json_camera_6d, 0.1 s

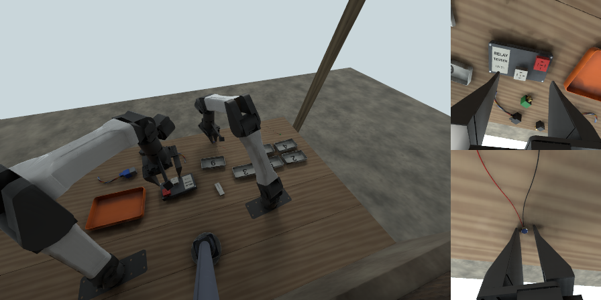R -66 -51 865, -7 57 82, -77 49 -41, 22. L -212 113 566, 0 61 79, -92 31 -23, 75. Camera 1441, 0 -64 -77
{"right": {"position": [-0.066, -0.051, 0.865], "rotation": [0.634, 0.656, -0.409, -0.770, 0.489, -0.409], "gripper": 0.022}, "left": {"position": [-0.212, 0.113, 0.566], "rotation": [0.389, 0.730, -0.562, -0.921, 0.312, -0.233], "gripper": 0.075}}

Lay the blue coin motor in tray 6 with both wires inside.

{"right": {"position": [-0.066, -0.051, 0.864], "rotation": [0.632, 0.657, -0.411, -0.772, 0.487, -0.409], "gripper": 0.019}, "left": {"position": [-0.212, 0.113, 0.566], "rotation": [0.390, 0.730, -0.562, -0.921, 0.312, -0.233], "gripper": 0.075}}
